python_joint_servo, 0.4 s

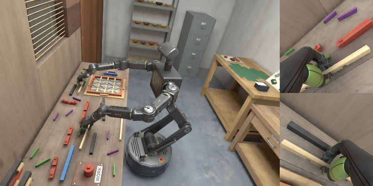R joints 81 22 -81 41 57 -57 40, 730 -258 28, 0 0 -100, 97 -24 0, 8, tips 15 34 124, 24 56 125, 6 58 125, -10 40 63, -21 39 57. L joints 85 46 -92 66 82 -47 12, 656 315 28, -1 -1 -100, -98 20 1, 8, tips 15 -36 124, 24 -58 126, 6 -59 125, -10 -40 62, -21 -39 56. Torso joints 376. Base. Camera 609 1266 984, -24 -80 -54, -97 20 14
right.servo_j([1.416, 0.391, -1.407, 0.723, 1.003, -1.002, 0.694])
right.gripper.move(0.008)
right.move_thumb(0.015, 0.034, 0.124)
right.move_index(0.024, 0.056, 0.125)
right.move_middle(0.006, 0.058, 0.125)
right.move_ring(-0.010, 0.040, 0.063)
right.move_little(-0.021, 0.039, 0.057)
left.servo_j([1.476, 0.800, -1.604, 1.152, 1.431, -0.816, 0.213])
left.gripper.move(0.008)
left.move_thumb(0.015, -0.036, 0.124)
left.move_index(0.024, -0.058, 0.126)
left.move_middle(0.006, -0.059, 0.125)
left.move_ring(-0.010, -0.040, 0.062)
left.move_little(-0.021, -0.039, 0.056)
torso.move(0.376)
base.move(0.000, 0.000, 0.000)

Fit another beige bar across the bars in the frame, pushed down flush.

right.servo_j([1.537, 0.403, -1.428, 0.747, 1.073, -1.104, 0.664])
right.gripper.move(0.000)
right.move_thumb(0.016, 0.044, 0.121)
right.move_index(0.023, 0.051, 0.124)
right.move_middle(0.006, 0.053, 0.123)
right.move_ring(-0.010, 0.040, 0.059)
right.move_little(-0.021, 0.039, 0.053)
left.servo_j([1.584, 0.809, -1.562, 1.166, 1.462, -0.955, 0.198])
left.gripper.move(0.000)
left.move_thumb(0.016, -0.045, 0.121)
left.move_index(0.023, -0.053, 0.124)
left.move_middle(0.006, -0.054, 0.123)
left.move_ring(-0.010, -0.041, 0.058)
left.move_little(-0.021, -0.039, 0.054)
torso.move(0.374)
